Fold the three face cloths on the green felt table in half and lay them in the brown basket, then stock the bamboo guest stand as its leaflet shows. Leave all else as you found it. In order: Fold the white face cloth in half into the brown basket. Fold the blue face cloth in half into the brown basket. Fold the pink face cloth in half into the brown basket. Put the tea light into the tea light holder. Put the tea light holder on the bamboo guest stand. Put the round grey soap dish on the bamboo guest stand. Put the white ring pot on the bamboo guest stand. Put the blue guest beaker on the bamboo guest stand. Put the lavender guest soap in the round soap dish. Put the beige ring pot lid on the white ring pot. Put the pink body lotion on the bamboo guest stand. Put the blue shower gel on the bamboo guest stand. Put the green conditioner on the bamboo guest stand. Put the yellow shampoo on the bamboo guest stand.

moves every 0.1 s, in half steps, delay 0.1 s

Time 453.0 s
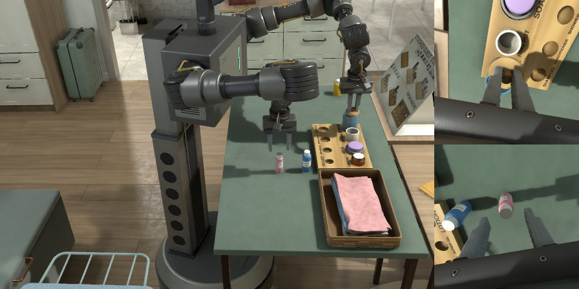C533 R538741604500600500400500497051e546647549 L612732648500600500400500506015e600642705

L501514478
L502520484
L500526486
L501524490
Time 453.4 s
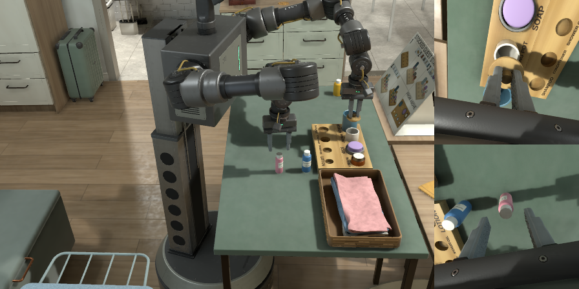C533 R538741604500600500400500497051e546647549 L612735643500600500400500506015e600644699

L499518494
hold
hold
hold
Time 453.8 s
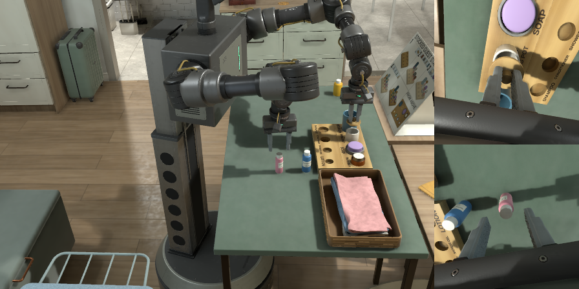C533 R538741604500600500400500497051e546647549 L612739642500600500400500506015e601647698

hold
L500508498
L500516498
L500526498
L500528498
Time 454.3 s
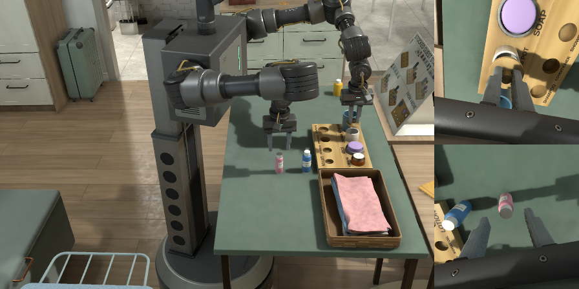C533 R538741604500600500400500497051e546647549 L612741642500600500400500506015e601648697

L500526500
L500518500
L500516500
L500514500
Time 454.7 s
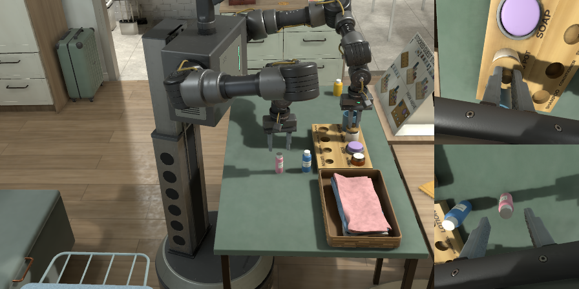C533 R538741604500600500400500497051e546647549 L612745641500600500400500506015e602651697

L500510500
L500506500
hold
hold
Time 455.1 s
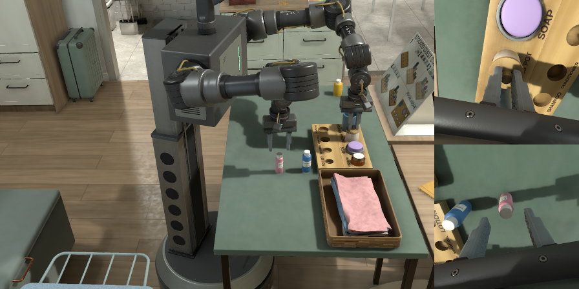C533 R538741604500600500400500497051e546647549 L612747642500600500400500506015e602653696

hold
L500502500
hold
L500504500
L500506500
hold
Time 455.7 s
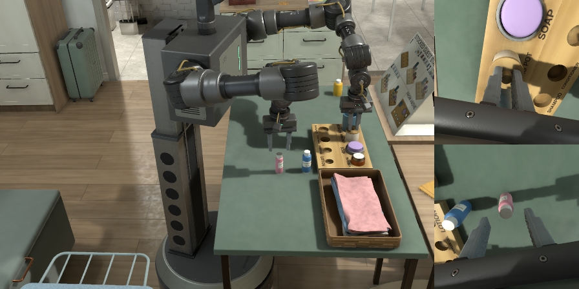C533 R538741604500600500400500497051e546647549 L612748642500600500400500506015e602653696

L500504500
hold
hold
L500500500500500500519
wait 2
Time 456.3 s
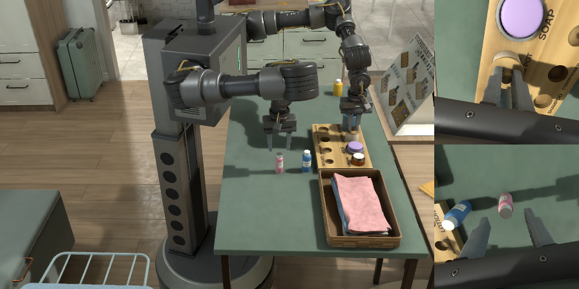C533 R538741604500600500400500497051e546647549 L612749642500600500400500506015e602654696

hold
L498498500
hold
hold
